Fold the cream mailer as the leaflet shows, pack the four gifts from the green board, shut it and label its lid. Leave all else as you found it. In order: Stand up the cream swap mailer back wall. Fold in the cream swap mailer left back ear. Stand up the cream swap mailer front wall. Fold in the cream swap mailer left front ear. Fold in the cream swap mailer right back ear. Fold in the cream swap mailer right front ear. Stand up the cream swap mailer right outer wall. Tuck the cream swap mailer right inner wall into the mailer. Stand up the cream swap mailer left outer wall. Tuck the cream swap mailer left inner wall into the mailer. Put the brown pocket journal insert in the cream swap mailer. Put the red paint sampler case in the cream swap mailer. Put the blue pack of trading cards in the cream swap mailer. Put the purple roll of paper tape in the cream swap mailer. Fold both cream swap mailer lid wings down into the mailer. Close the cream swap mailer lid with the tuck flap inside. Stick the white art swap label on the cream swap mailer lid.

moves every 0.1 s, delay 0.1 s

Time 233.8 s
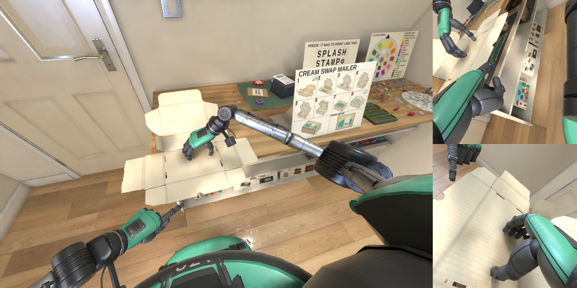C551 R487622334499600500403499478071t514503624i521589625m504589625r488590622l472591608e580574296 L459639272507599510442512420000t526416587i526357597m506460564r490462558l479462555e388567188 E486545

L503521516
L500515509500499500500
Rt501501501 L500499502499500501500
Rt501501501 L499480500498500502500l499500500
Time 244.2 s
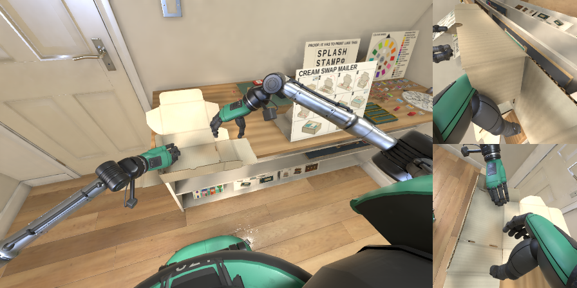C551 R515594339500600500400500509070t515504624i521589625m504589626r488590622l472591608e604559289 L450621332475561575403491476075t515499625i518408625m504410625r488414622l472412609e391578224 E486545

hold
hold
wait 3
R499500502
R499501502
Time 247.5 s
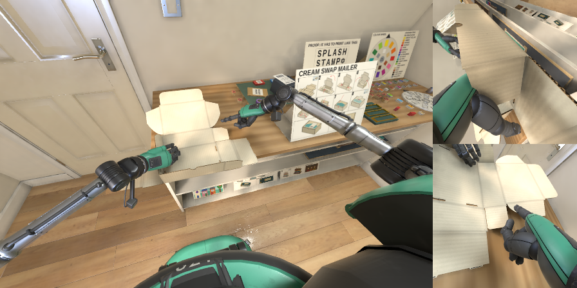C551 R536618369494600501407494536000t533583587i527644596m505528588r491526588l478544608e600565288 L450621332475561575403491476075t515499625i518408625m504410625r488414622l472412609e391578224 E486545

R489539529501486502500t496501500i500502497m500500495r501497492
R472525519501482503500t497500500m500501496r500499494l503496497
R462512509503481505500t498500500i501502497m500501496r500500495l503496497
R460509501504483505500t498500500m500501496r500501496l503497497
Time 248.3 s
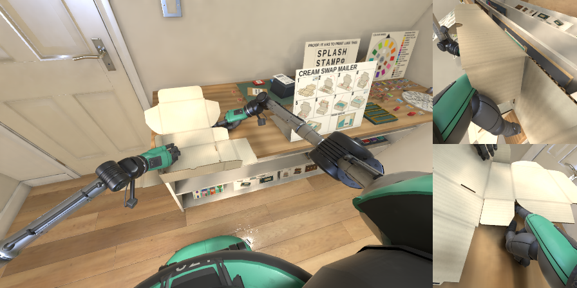C551 R516628374482598508402483497000t527584587i526644596m505530577r492525574l481534600e579572298 L451621332475561575403491476075t515499625i518408625m504410625r488414622l472412609e391578224 E486545

R501477476506491505500m500502497r500502497l501502500
R503482473505492504500i503503495m500502497r500502497
R503490477503495503500i505503495m500502497r499502497
R501495488501497501500i506503495m500502497r499502497
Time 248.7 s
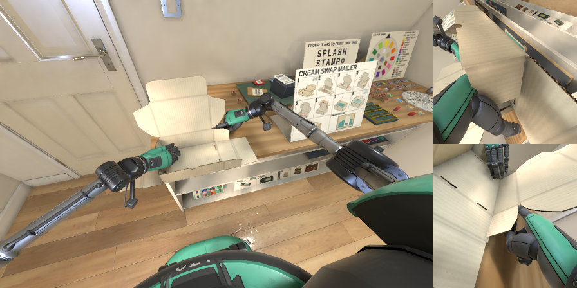C551 R517622365477596514403479486000t527584587i526646594m505532573r492528571l481535599e590573291 L450621332475561576403491476074t515499625i518409625m504410625r488414622l472412609e391578224 E486545

Rt501500498i506503495m500502497r499502497
Rt500500499i505503495m500502497r500502497
Ri503503495m500502497r500502497
Ri500503495m500502497r500502497 Lt501494500m500507500r500508500
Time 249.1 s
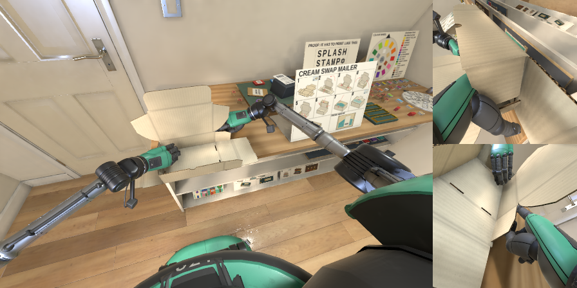C551 R517621363476596513404478485000t527584586i530646594m505535570r491530567l481535599e591573291 L451621332476561576403491476075t515499625i518409625m504410625r488414622l472412609e391578224 E486545

Ri497504495m500502497r500502497 Lt502485500m499509501r498509501
Ri495504495m500503498r500502497 Lm499507502r497513499
Rt501499499i495504495m500503498r500502497 Lm500513498r498513498
Rt502497500i498503495m500503498r500502497 Lm501513497r500512497
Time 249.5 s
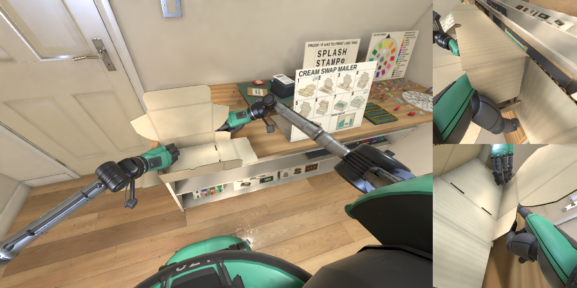C551 R517621363476596513404478485000t527584586i525648592m505538566r491533563l481535599e591573291 L451621332476561576403491476058t517486625i518409625m503418626r486425622l472412609e391578224 E486545

Rt501495502i502503495m500502498r499503498 Lm501513497r501512497
Rt501495503i506501498r499503498 Lm501512496r502512496
Rt500496501i509497503r499503498 Lm500512496r502511495
Rt501499499i509493508 Lm500511495r501511495
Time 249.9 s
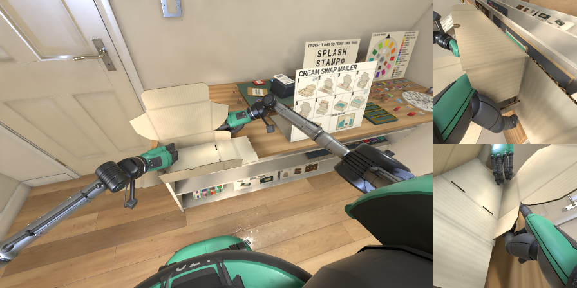C551 R517621363476596513404478485000t528579588i526648591m505540564r490536560l481535599e591573291 L451621332476560576403491476047t517484625i518409625m504435622r487441617l472412609e391578224 E486545

Rt501502495i508490510r500501499 Lm500511494r501510494
Rt500505496i504492508
Rt498505499i499495506
Ri492500502
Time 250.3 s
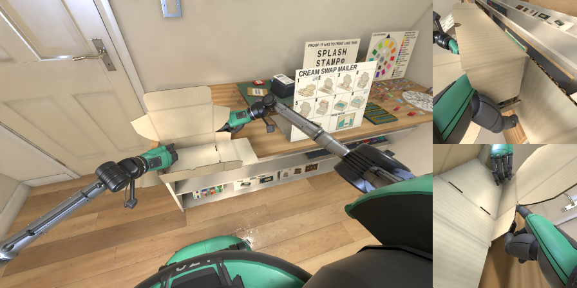C551 R517621363476596513404478485000t529582584i532636603m505540564r490538559l481535599e591573291 L450621332475561576403491476041t517484625i518408625m504447615r488452611l472412609e391578224 E486545

Rt498502502i491504497
Ri491509491
Rt501500500i493504495
Rt502498499i498504495
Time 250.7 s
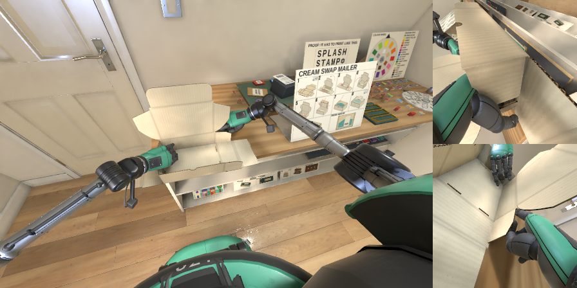C551 R517621363476596513404478485000t527584586i521640601m505540564r490538559l481535599e590573291 L450621332475561575403491476041t517484625i518408625m504448615r488452610l472412609e391578224 E486545

Rt502496502i505504496
Rt501494503i510504496
R500499501i510504496
R503498509500500499500t500497501i510503496 L497510499
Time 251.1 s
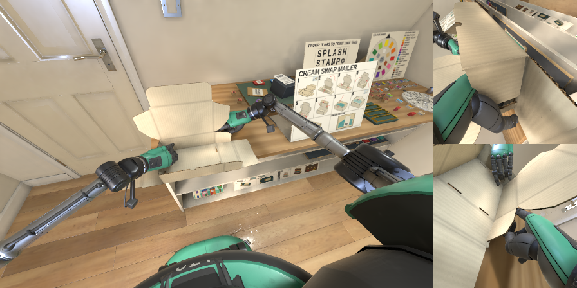C551 R517621363476596513404478485000t528579587i525642599m505540564r490538559l481535599e590573291 L450621332475561575403491476041t517484625i518408625m504448615r488452610l472412609e391578224 E486545

R507496519500500496500t501502497i509503496 L497511499
R511491518499500489500t499505497i505503495
R511488510498500484500i499504495
R507490503i491504495l501502501
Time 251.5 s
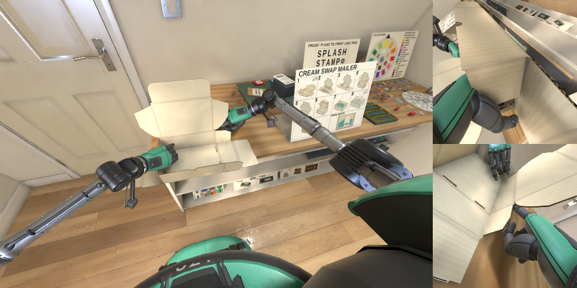C551 R522618369489599512402490485000t528582585i533643597m505540564r490538559l481535599e587568296 L451621332475561575403491476041t517484625i518408625m504448615r488452610l472412609e391578224 E486545

Rt499502501i491504495
Ri491504495
R500500501500500500500i493503495l501501500 L500500501500500500500
Ri497501497
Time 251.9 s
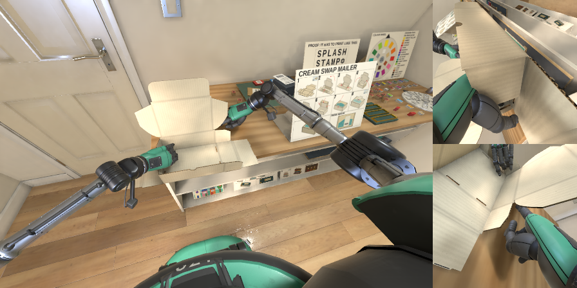C551 R522617369492599512401494485000t527583586i523648591m505540564r490538559l481535600e587568297 L450621332475561575403491476041t517484625i518408625m504448615r488452610l472412609e390578224 E486545

Ri504503496 L499501501m501509493r501509493
Ri510503496 Lt500496499
Ri510503496 Lt501494499m501509492r501509493
Ri510502496 Lt501493499m502508492r501508492
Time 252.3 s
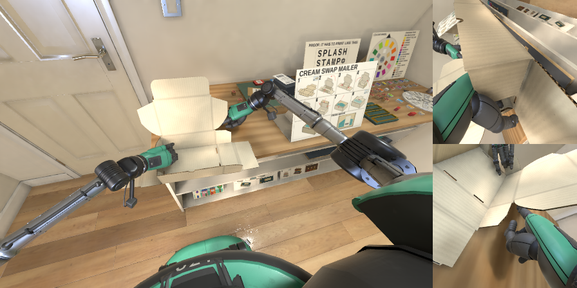C551 R523617369492599512401494486000t527584586i526649590m505540564r490538559l481535599e588567296 L451621332476561575403492476035t517482624i520409625m505456609r490460604l472412609e391578224 E486545

R499500500500500499500i509500499 L499504499t501495499m501508492r501507492
R500497500500500498500i505499501 L497509498500500502500t501496499m500507491r501507491
R502493500500500494500i498497505 L495512497t500496498i502499500m500506491r501506491
R508487501499501485500i490496507 L495512497499500503500t500497499m500504493r502506491
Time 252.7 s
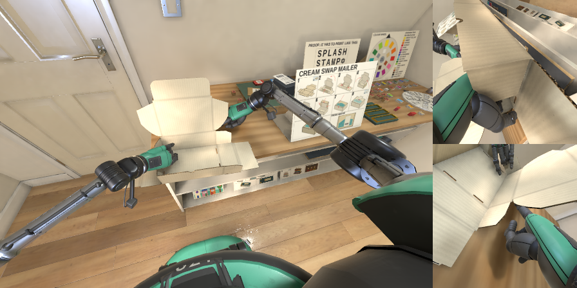C551 R523616369494599511401496486000t527584586i535649589m505540564r490538559l481535599e588567297 L451621332476561576403491477026t518478623i519409625m506465599r490466597l472412609e390578224 E486545

R512483502497501478500i490496506
R514480503497501474500i490498503
R513482502497501474500i492500499
R511486500498501474500i497501498 Lm500500496r499502494
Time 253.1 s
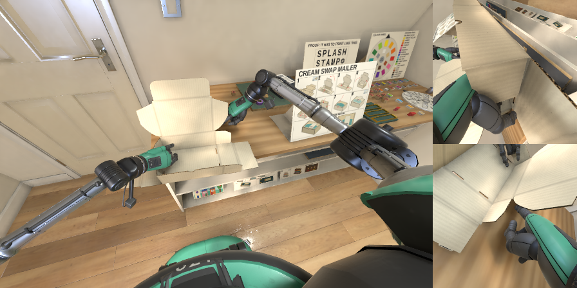C551 R529610369524597509404525487000t527584586i523645596m505540564r490538559l481535599e584559303 L450621332477562575403491477025t517478623i518408624m506468593r492469592l472412609e390577224 E486545

R508492496499501475500i504502498 Lr498503493
R506499487501503478500i507504496 Lm500500496r498504492
R506504477501506485500 Lm500499497r498503493
R508506466500510494500i504502498 Lm500499497r500500495
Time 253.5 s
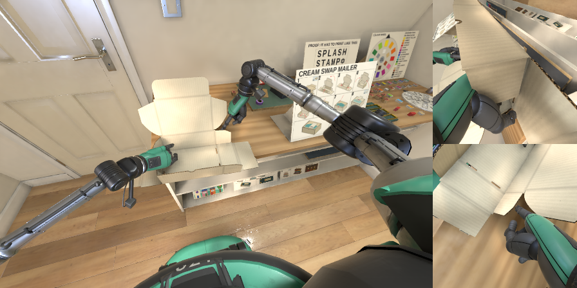C551 R534607365555583506417555492000t527584586i524646593m505540564r490538559l481535599e582557305 L450621332477562575403491477024t518476622i518407624m506467589r489473583l472412609e390577224 E486545

R507507459499514502500i507499501 Lr501497498
R501506457500518507500i509497503e536503477
R494506458500522508500i509501498
R487506461500524508500i505503495
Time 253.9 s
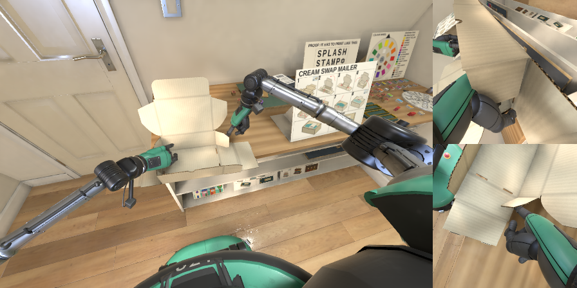C551 R535610347549587494414550513000t527584586i531643598m505540564r490538559l481535599e595559296 L450621332476562575403491477024t518476622i518407624m506467587r490470581l472412609e390577224 E486545

R481507464501524508500i500504495
R476507469502524508500i493504495
R472507475503525508500i491504495l501501501
R468507482504525509500i491504495
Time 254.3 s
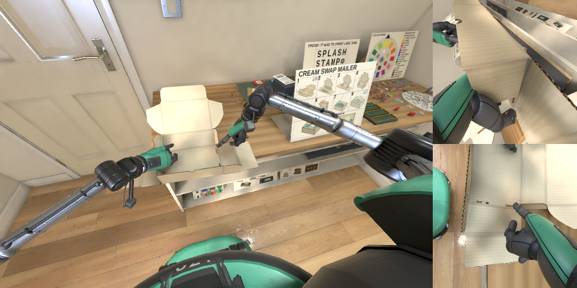C551 R527612335537591483417541539000t527584586i529647592m505540564r490538559l481535599e601561290 L450621332476562575403491477024t518476622i518407624m506467587r490470581l472412609e390577224 E486545

R466508489505523509500i498499501
R467508497505519508500i502498503
R473507503505514506500
R484504505503508503500i503501499
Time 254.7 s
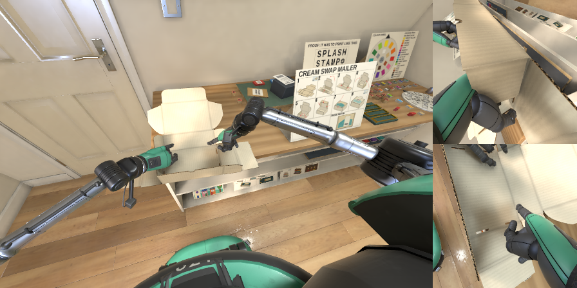C551 R512616331519596481430527566000t527584586i526646594m505540564r490538559l481535600e598566290 L450621332476562575403491477024t518476622i518407624m506467587r490470581l472412609e390577224 E486545

Ri501500500l501502500
hold
hold
hold
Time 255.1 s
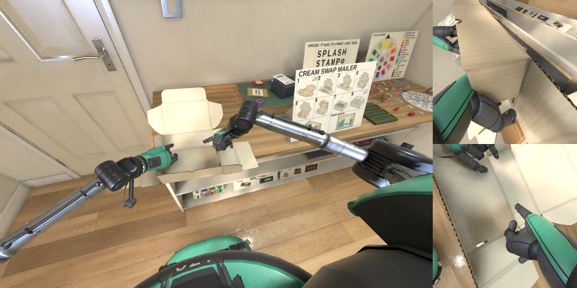C551 R511616332518597482431526568000t527584586i527646594m505540564r490538559l481535599e597567290 L450621332476562575403491477024t518476622i518407624m506467587r490470581l472412609e390577224 E486545

Rl501501501
R503499500499498499500
R514497499497492497500
R527494499496486495500
R539490502496482494500
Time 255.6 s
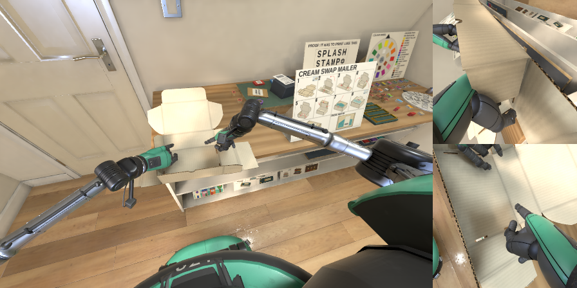C551 R519614331525595481424531558000t527584586i527646594m505540564r490538559l481535600e600564289 L450621332476562575403491477024t518476622i518407624m506467587r490470581l472412609e390577224 E486545

R544486503496481495500
R545480501497482497500
R542475495498485499500
R539472484500489501500
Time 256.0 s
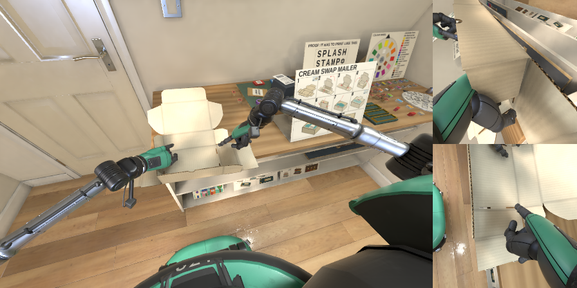C551 R535607331532594485415535540000t527584586i527646594m505540564r490538559l481535600e610555284 L450621332476562575403491477023t518476622i518407624m506467587r490470581l472412609e390577224 E486545

R537476474500492501500
R538490468500493501500
R535506467499494500500
R521520469499495500500
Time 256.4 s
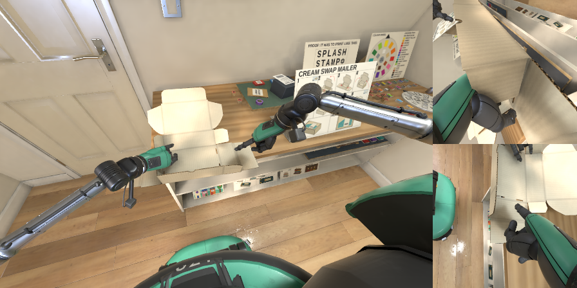C551 R551603318533594490411534530000t527584586i527646594m505540564r490538558l481535600e622538269 L450621332476562575403491477024t518476622i518407624m506467587r490470581l472412609e390577224 E486545

R504527477499496500500
R486528490499496499500
R477522506499495497500l501501500
R479510525498491494500i501501498e480542532
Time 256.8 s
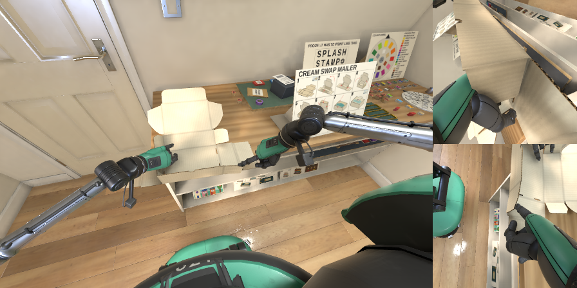C551 R546613315535593491410537523000t527584586i526646594m505540564r490538558l481535600e621542270 L450621332476562575403491477024t518476622i518407624m506467587r490470581l472412609e390577224 E486545

R484499538498486492500i502503496
R482493542499481491500i501502498
R476493539499478491500i500501498
R468493533500478490500i499499502
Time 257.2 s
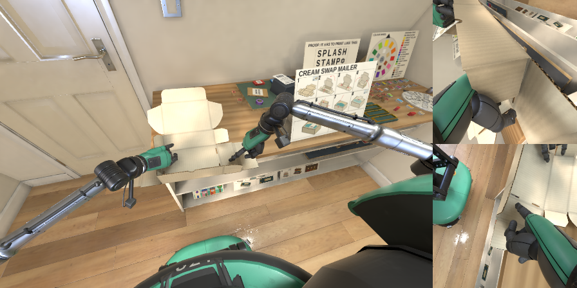C551 R539611331548588500412548499000t527584586i527647592m505540564r490538558l481535599e608556286 L450621332476562575403491477023t518476622i518407624m506467587r490470581l472412609e390577224 E486545

R462493523501479490500i499496505
R458493510502481491500l501502500
R459494497502486493500l501502500
R467496486501492495500l501502501
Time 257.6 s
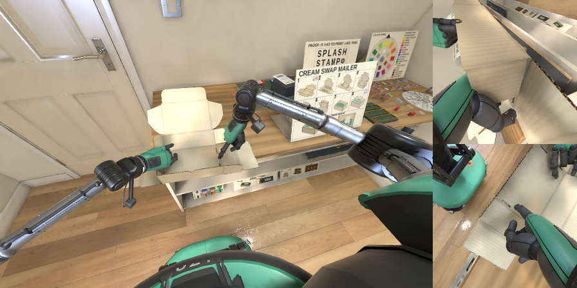C551 R523608334556582514421558480000t527584586i527643597m505540564r490538558l481535599e590562298 L450621332476562575403491477024t518476622i517407624m506467587r490470581l472412609e390577224 E486545

R479499482501496498500
R490500488l501501501
hold
hold
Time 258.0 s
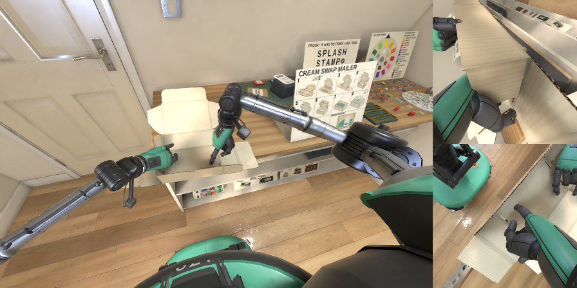C551 R519607330557581516422559479000t527584586i527643597m505540564r490538558l481535600e587563300 L450621332476562575403491477024t518476622i518407624m506467587r490470581l472412609e390577224 E486545

hold
R510502509499504502500
R523502517499509504500
R540500516499514508500
R549500505499517512500
